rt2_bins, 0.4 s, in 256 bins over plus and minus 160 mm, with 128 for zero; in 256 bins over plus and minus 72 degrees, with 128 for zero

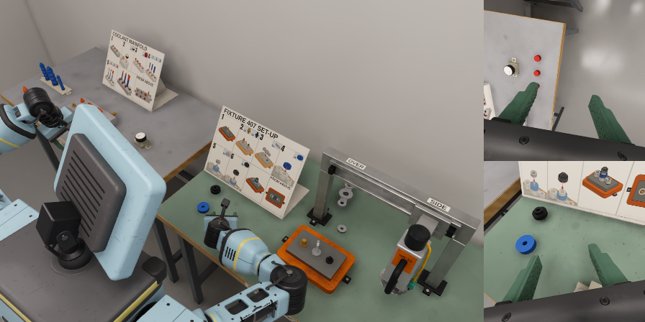R 530 3 93, 69 41 -59, 51 -86 0, 66. L 356 502 352, 26 7 -96, -95 18 -24, 72. Base. Camera -133 -566 1248, 57 41 -71, 56 -83 -3

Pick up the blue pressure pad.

0 139 199 111 128 127 135 101 128 128 128 128 128 128 88 128 128 128
